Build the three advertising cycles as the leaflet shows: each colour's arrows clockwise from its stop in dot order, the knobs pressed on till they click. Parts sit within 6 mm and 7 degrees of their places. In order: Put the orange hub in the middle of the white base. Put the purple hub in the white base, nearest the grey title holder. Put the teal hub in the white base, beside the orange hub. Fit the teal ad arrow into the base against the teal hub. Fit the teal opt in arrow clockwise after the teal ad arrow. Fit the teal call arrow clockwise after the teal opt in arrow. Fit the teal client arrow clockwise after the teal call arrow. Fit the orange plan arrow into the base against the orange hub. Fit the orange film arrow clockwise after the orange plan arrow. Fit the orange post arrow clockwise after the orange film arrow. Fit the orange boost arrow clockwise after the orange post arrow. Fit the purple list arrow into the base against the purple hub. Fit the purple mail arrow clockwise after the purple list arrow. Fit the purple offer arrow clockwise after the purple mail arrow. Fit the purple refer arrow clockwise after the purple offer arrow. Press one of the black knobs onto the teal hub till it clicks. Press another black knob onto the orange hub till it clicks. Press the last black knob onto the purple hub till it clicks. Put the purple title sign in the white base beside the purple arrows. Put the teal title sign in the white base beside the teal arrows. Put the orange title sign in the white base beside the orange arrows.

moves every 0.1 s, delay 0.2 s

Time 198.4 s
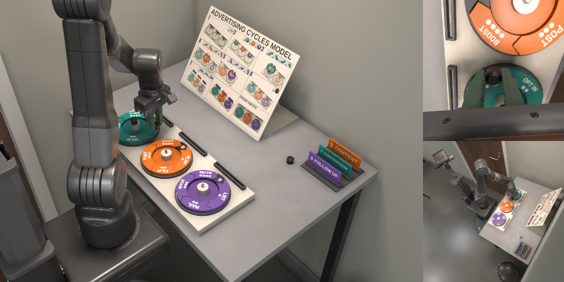C543 R459740525499600501437500422021e437607476

R515500464
R510500476
R506500485
R503500493
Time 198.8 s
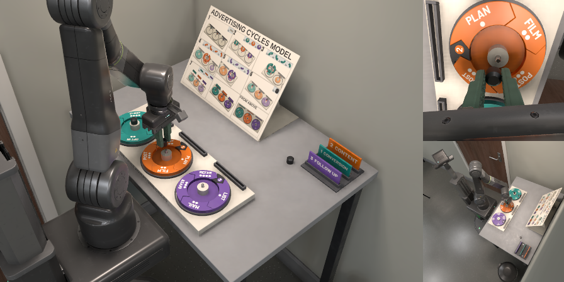C543 R466740507499600501437500422021e439604465

hold
hold
hold
R500501500
R500503500
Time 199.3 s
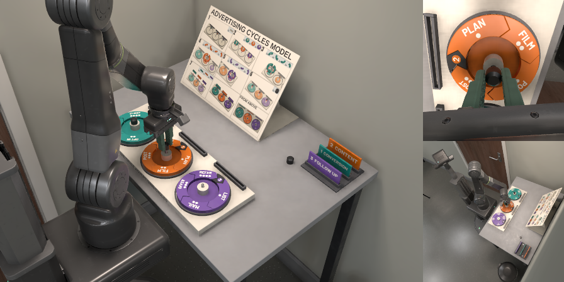C543 R468740505500600500437500422021e439604463

R500507500
R500510499
R500511499
R500510500
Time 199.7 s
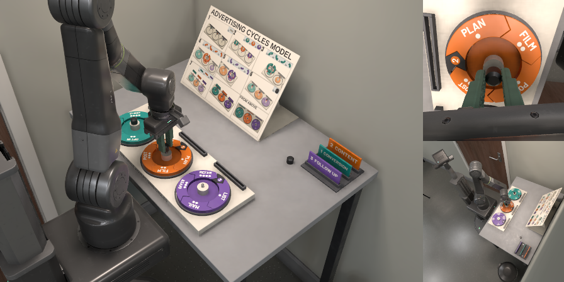C543 R468742505500600500437500422021e440604465

R500508500
R500508500
hold
hold
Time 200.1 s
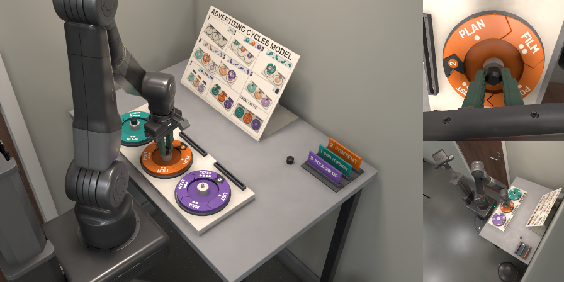C543 R468745505500600501438500422021e441605469

R500503499
R500499499
R500497499
hold
hold
